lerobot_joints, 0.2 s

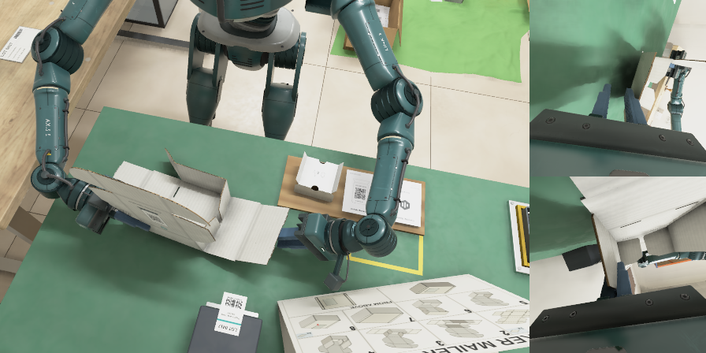R joints 62 24 -71 49 -33 59 -91, 611 -42 69, 12 96 -24, -99 14 7, 1. L joints 58 39 -50 53 114 -84 -2, 572 235 55, 2 -81 -59, -7 -59 80, 25. Torso joints 360. Base. Camera 849 246 829, -47 -9 -88, -23 97 3
{"right_j1.pos": 62.4, "right_j2.pos": 24.3, "right_j3.pos": -71.3, "right_j4.pos": 49.1, "right_j5.pos": -32.8, "right_j6.pos": 58.5, "right_j7.pos": -90.7, "right_grip.pos": 1, "left_j1.pos": 57.8, "left_j2.pos": 39.3, "left_j3.pos": -50.0, "left_j4.pos": 53.1, "left_j5.pos": 113.6, "left_j6.pos": -84.0, "left_j7.pos": -1.9, "left_grip.pos": 22, "t1.pos": 360.5, "forward.pos": 0.0, "left.pos": 0.0, "turn_left.pos": 0.0}

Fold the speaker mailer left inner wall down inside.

{"right_j1.pos": 64.0, "right_j2.pos": 24.4, "right_j3.pos": -73.7, "right_j4.pos": 50.3, "right_j5.pos": -35.1, "right_j6.pos": 56.8, "right_j7.pos": -87.8, "right_grip.pos": 0, "left_j1.pos": 56.2, "left_j2.pos": 38.6, "left_j3.pos": -48.7, "left_j4.pos": 57.1, "left_j5.pos": 117.1, "left_j6.pos": -82.1, "left_j7.pos": 1.1, "left_grip.pos": 50, "t1.pos": 360.2, "forward.pos": 0.0, "left.pos": 0.0, "turn_left.pos": 0.0}
